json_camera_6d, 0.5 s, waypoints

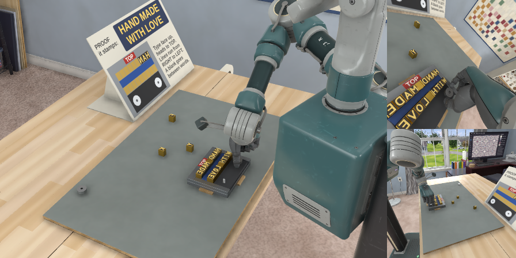R 123 80 1329, 1 79 61, 21 -60 77, 17, tips 14 24 124, 16 69 126, 7 44 73, -10 40 65, -22 39 59. Camera 885, 0 -82 -58
{"arm": {"position": [0.123, 0.080, 1.329], "rotation": [-0.978, -0.124, 0.171, 0.211, -0.597, 0.774], "gripper": 0.017, "thumb": [0.014, 0.024, 0.124], "index": [0.016, 0.069, 0.126], "middle": [0.007, 0.044, 0.073], "ring": [-0.010, 0.040, 0.065], "little": [-0.022, 0.039, 0.059]}}

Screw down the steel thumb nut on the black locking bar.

{"arm": {"position": [0.123, 0.080, 1.330], "rotation": [-0.978, 0.120, -0.171, -0.209, -0.593, 0.778], "gripper": 0.000, "thumb": [0.015, 0.030, 0.124], "index": [0.016, 0.063, 0.126], "middle": [0.006, 0.043, 0.074], "ring": [-0.010, 0.041, 0.066], "little": [-0.021, 0.039, 0.059]}}
